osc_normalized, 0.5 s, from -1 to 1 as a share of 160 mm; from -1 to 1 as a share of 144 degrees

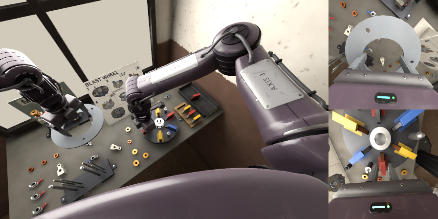R 428 11 880, 0 0 -100, -92 -40 0, 27. L 456 281 990, 0 0 -100, 81 -59 0, 96. Base. Camera 127 -12 1477, 55 -12 -83, -21 -98 0

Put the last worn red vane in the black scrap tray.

[-0.004, 0.000, 0.002, -0.001, 0.001, 0.000, 0.99, 0.000, 0.000, 0.000, 0.000, 0.000, 0.000, -1.00, 0.000, 0.000, 0.000]
